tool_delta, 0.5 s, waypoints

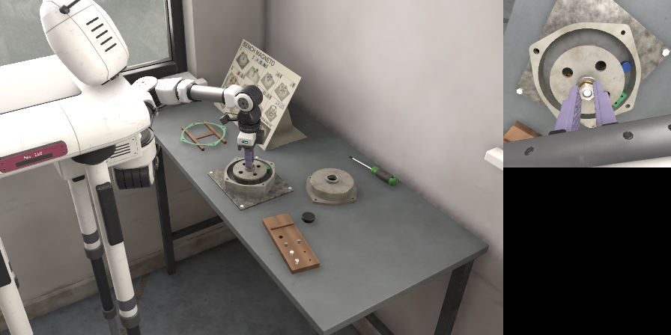R -11 978 1434, 0 100 0, 22 0 98, 18. Base. Camera 1065, 0 57 82, 100 0 0

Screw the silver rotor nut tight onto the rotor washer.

R499500500500500501515 B500500500
